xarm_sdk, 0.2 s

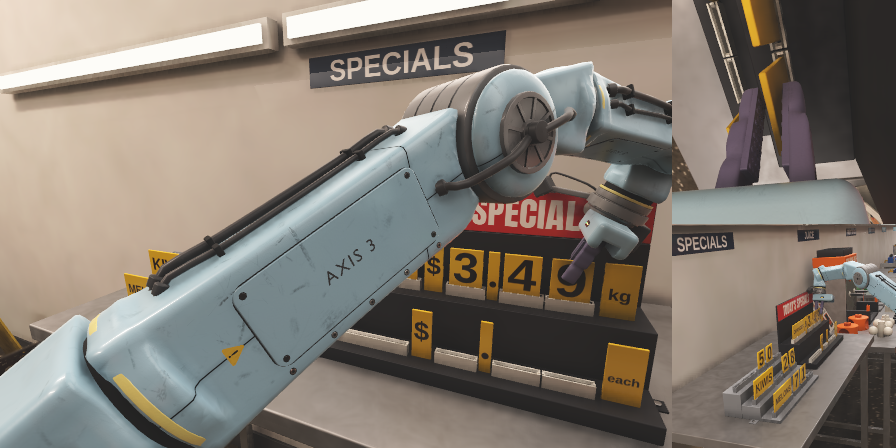R 626 -303 168, 0 43 -90, 100 -1 0, 14. Base. Camera 30 -233 357, 87 44 -22, 44 -90 -3
arm.set_servo_cartesian([626.2, -302.8, 168.2, 179.9, -25.4, 89.7])
arm.set_gripper_position(164)
base.move(0.0, 0.0, 0.0)

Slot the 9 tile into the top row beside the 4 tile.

arm.set_servo_cartesian([628.2, -302.9, 171.2, 179.9, -25.5, 89.7])
arm.set_gripper_position(260)
base.move(0.0, -0.2, 0.0)
